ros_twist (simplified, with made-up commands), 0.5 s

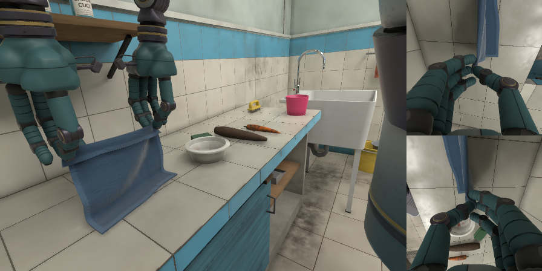R 454 606 196, 6 14 -99, 69 71 14, 2, tips 0 -13 231, 37 -3 231, 0 17 236, -37 -3 230. L 252 788 193, 14 9 -99, -68 -72 -16, 1, tips 0 10 229, 37 -8 231, 0 -19 235, -37 -6 230. Camera -220 506 343, 95 -8 -31, -11 -99 -8

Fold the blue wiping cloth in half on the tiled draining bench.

right_twist: {linear: {x: 0.004, y: 0.000, z: 0.139}, angular: {x: 0.06, y: -0.06, z: -0.17}}
right_gripper: {position: 0.000}
right_thumb: {thumb_x: 0.000, thumb_y: 0.000, thumb_z: 0.000}
right_index: {index_x: 0.000, index_y: 0.000, index_z: 0.000}
right_middle: {middle_x: 0.000, middle_y: 0.000, middle_z: 0.000}
right_ring: {ring_x: 0.000, ring_y: 0.000, ring_z: 0.000}
left_twist: {linear: {x: 0.036, y: 0.033, z: 0.140}, angular: {x: 0.12, y: -0.13, z: -0.17}}
left_gripper: {position: 0.000}
left_thumb: {thumb_x: 0.000, thumb_y: 0.000, thumb_z: 0.000}
left_index: {index_x: 0.000, index_y: 0.003, index_z: 0.002}
left_middle: {middle_x: 0.000, middle_y: 0.003, middle_z: -0.001}
left_ring: {ring_x: 0.000, ring_y: 0.000, ring_z: 0.000}
